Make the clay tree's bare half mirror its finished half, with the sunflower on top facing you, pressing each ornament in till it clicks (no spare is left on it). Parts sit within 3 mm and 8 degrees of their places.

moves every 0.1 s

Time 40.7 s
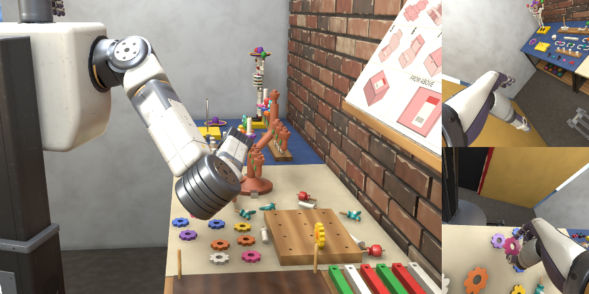C516 R485631559500600500417500556022t515521624i515573625m506544565r490541558l479540552e493582468 L359503674500600500473500404096t515512623i521394624m504394625r487393622l472396602e294502616

R514479558500528500500e509527536
R518480560500529499500m500501498r499501499l500501499e512524542
R520482561500527499500e514522546
R522483562501524500500
R523485561501518500500m500501500r500502499
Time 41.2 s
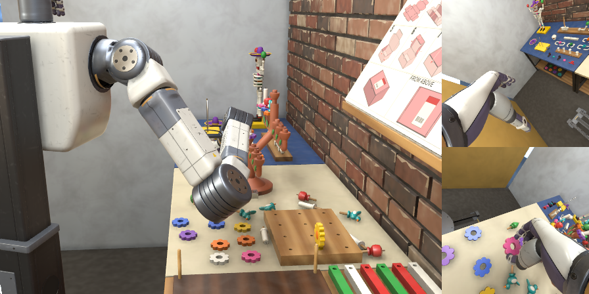C516 R494622589500600499449500586023t515521624i515573625m506545563r490541557l478541551e500593489 L359503674500600500473500404096t515512623i521394624m504394625r487393622l472396602e294502616

R524488559501512500500
R526492556500507500500e517505556
R526497549
R523501538
R517502524501500499500
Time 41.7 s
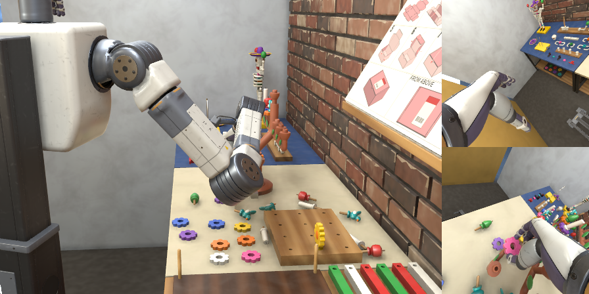C516 R506619612500600499456501590023t515521624i515573625m506545563r490543556l478541551e508595514 L359504674500600500473500404096t515512623i521394624m504394625r487393622l472396602e294502616

R510502512
R504501504
R502501501
hold
hold
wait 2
